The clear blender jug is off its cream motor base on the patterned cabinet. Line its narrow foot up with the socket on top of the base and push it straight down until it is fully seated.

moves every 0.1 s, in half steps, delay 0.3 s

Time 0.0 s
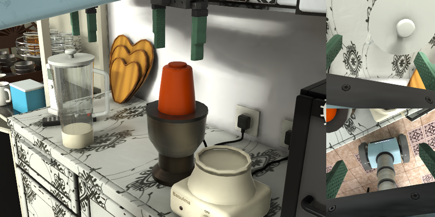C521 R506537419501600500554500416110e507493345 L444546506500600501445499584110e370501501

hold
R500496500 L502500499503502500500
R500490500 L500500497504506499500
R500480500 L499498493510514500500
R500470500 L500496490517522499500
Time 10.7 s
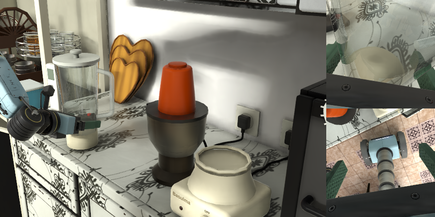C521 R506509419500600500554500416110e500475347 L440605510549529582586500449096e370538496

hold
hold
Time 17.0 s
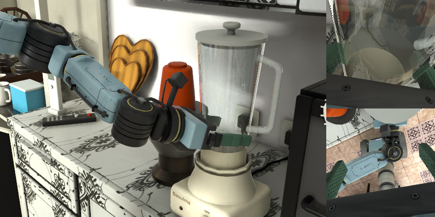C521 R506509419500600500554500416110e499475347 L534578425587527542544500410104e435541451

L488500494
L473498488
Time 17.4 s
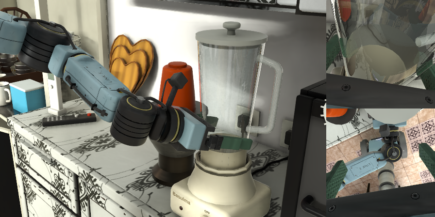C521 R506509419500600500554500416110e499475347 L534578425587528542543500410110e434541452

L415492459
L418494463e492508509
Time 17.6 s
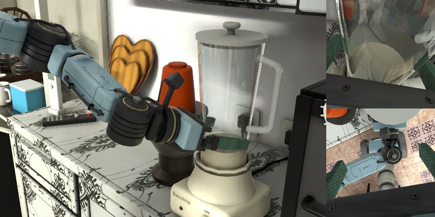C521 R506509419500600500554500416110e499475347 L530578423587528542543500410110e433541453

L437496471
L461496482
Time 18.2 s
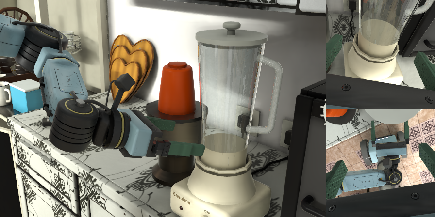C521 R506509419500600500554500416110e499475347 L509576413587528542543500410110e431543456

hold
hold
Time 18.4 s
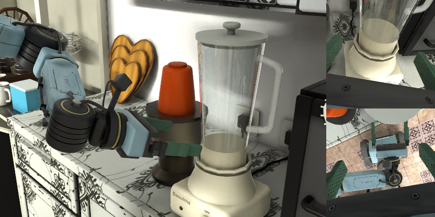C521 R506509419500600500554500416110e499475347 L509576413587528542543500410110e431544456

hold
hold
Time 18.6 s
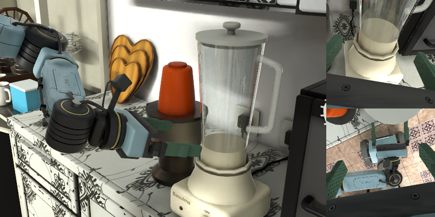C521 R506509419500600500554500416110e499475347 L509576413587528542543500410110e431544456

hold
hold
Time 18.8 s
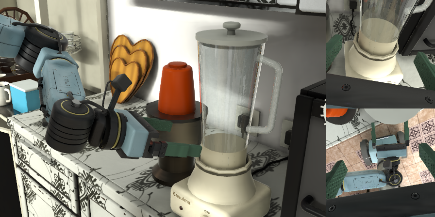C521 R506509419500600500554500416110e499475347 L509576413587528542543500410110e431544456

hold
hold
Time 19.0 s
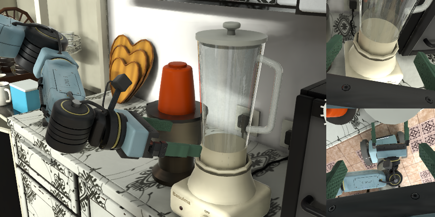C521 R506509419500600500554500416110e499475347 L509576413587528542543500410110e431544456

hold
hold
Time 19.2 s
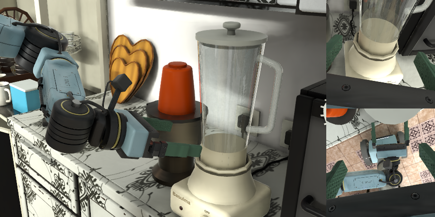C521 R506509419500600500554500416110e499475347 L509576413587528542543500410110e431544456

done
